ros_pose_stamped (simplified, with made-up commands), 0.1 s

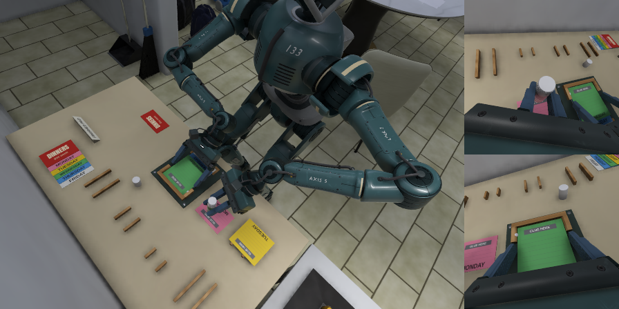R 486 81 28, 74 12 -66, 16 -99 0, 104. L 508 250 106, 72 -20 -66, -27 -96 0, 22. Base. Camera 687 446 797, -40 -37 -84, -81 58 13
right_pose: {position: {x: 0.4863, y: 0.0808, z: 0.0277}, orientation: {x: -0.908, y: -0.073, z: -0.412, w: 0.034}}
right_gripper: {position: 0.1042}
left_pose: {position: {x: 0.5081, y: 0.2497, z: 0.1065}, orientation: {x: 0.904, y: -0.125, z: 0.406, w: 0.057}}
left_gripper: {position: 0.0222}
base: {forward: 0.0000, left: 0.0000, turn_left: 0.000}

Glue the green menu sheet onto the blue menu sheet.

right_pose: {position: {x: 0.4863, y: 0.0808, z: 0.0247}, orientation: {x: -0.908, y: -0.073, z: -0.412, w: 0.034}}
right_gripper: {position: 0.1019}
left_gripper: {position: 0.0000}
base: {forward: 0.0000, left: 0.0002, turn_left: 0.000}
